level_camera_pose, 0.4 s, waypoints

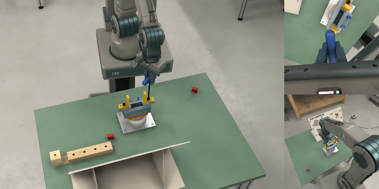R 59 1038 963, 0 100 0, -78 0 62, 17. Base. Camera 1292, 2 76 65, 100 -3 0
R515759491500600500422500562017 B500500500

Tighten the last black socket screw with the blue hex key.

R515760491500600500504500600000
